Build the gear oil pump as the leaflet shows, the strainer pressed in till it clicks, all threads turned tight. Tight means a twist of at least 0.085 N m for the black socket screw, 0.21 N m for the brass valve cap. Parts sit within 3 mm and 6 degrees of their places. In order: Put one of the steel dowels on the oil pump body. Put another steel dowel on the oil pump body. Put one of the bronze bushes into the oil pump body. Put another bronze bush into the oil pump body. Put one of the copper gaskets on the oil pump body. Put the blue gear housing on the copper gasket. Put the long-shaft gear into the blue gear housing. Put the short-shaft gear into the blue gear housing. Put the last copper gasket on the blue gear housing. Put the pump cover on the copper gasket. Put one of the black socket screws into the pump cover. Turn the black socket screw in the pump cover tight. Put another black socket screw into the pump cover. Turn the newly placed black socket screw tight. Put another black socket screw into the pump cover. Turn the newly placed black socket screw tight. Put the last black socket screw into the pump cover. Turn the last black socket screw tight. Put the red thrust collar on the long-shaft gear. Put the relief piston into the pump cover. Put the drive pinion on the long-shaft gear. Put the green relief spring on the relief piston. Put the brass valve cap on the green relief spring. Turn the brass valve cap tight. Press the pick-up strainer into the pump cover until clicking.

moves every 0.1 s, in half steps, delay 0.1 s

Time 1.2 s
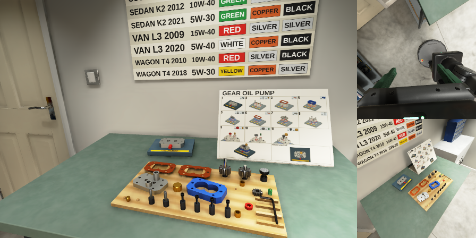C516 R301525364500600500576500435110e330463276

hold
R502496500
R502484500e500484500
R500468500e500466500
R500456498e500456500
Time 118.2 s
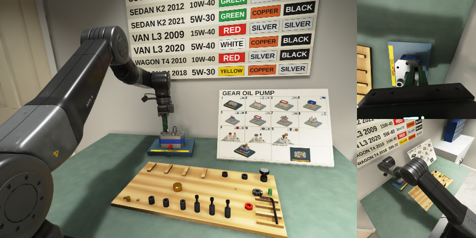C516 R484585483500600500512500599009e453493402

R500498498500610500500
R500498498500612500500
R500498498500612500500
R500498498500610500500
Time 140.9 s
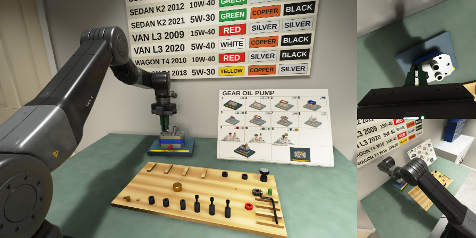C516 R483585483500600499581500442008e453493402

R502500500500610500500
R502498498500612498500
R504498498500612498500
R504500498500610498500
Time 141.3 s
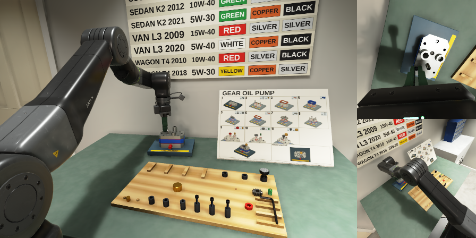C516 R483585483499600500512500401008e453493402

R504500498500612500500
R502500498500612500500
R502500496500612498500
R502498496498610498500
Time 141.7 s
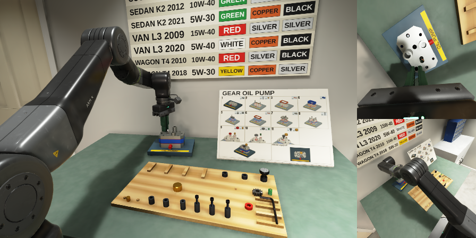C516 R483585483499600500434500425008e453493402

R502498496498610500500
R502498496500604500500
R502498496500566500500
hold
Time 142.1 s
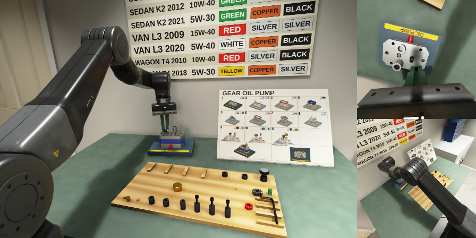C516 R483585483499600500400499491008e453493402

hold
hold
R502498496500500500510
R502498496500500500507
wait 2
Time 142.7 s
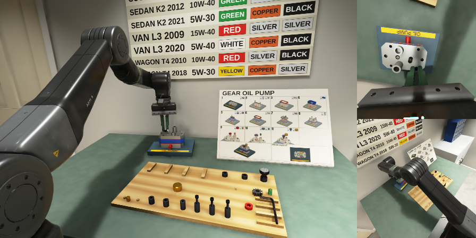C516 R483585483499600500400499496013e453493402

hold
hold
R498500498500476500500
R498500498500436500500
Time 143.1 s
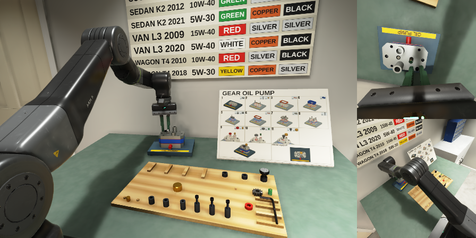C516 R484585483499600500400499494015e453493401

R500498498500408500500
R500498498500398500500
R500498498502398500500
R498498498502398500500
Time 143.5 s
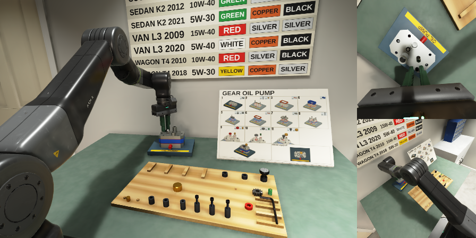C516 R484585483499600500426499433015e453493402

R500498496500396500500
R500498498500396500500
R500498498502398500500
R498498498502398500500
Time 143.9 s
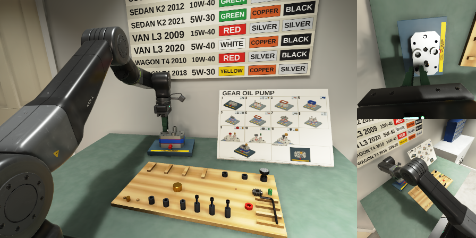C516 R484585483499600500494500400015e453493402

R498498498500398500500
R500498498500398500500
R500498498500398500500
R500498498502398500500
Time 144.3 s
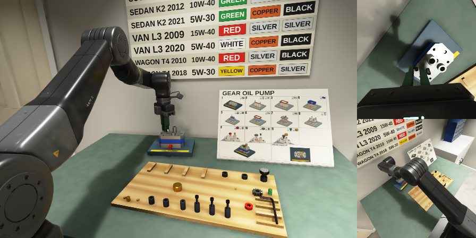C516 R484585483499600500565500424015e453493402

R498498498502396500500
R500498498500396500500
R500498498500398498500
R500500498500398500500
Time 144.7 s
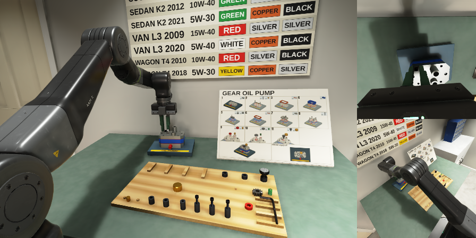C516 R484585483499600500600501491015e453493402

R498498498500398500500
R500498498502398500500
R500498496502398500500
R500498496500396500500
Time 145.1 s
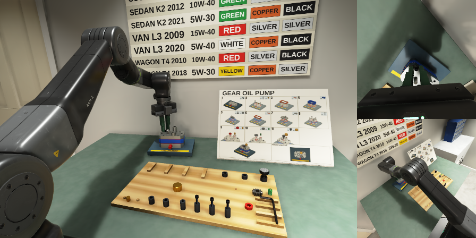C516 R484585483499600500578500563015e453493402

R500498498500396500500
R498498500502398500500
R500498498502398500500
R500498498500398500500
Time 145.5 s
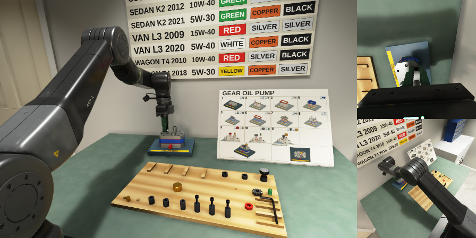C516 R484585483499600500512500599015e453493402

R500498498500420500500
R498498498502462500500
R498498498502490500500
R500498498
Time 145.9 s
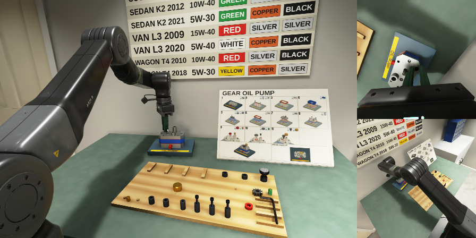C516 R484585483499600500467500594015e453493402

hold
R500498498500502500485
hold
hold
hold
